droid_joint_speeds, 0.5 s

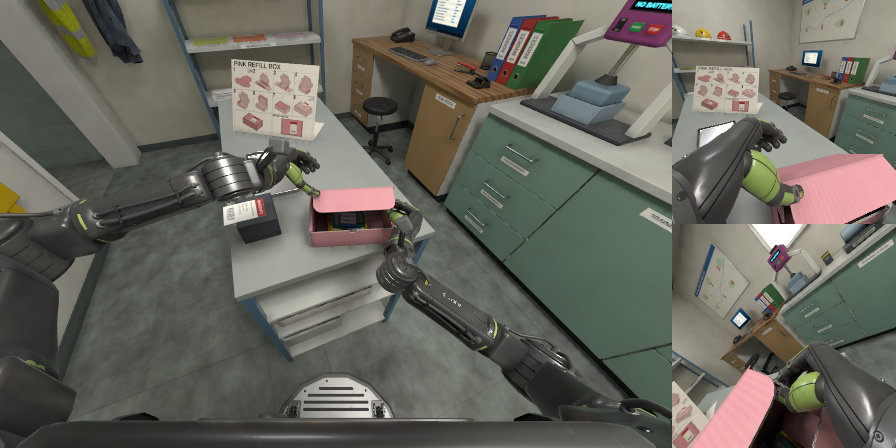R joints 22 28 -50 116 -41 -78 156, 542 -151 964, 92 34 -17, 35 -94 -1, 0, tips 16 37 125, 21 52 126, 4 53 125, -12 51 121, -24 50 109. L joints 77 47 -78 115 37 -47 99, 547 54 1046, 23 -64 -73, -97 -10 -23, 67, tips 15 -6 124, 21 -88 125, 4 -87 125, -13 -88 122, -27 -90 109. Torso joints 420. Base. Head 0 49. Camera 99 1 1387, 66 0 -75, 0 -100 0

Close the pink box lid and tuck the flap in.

[0.00, 0.00, 0.00, 0.01, 0.00, 0.00, 0.00, 1.00, 0.000, 0.000, 0.000, 0.001, 0.002, 0.002, 0.000, 0.000, 0.000, 0.000, 0.000, 0.000, 0.000, 0.000, 0.000, 0.41, -0.62, -0.17, -0.50, 0.68, -0.56, -0.51, 0.31, 0.000, 0.000, 0.000, 0.000, 0.000, 0.000, 0.000, 0.000, 0.000, 0.000, 0.000, 0.000, 0.000, 0.000, 0.000, 0.000, 0.000, 0.000, 0.000, 0.00, 0.00]
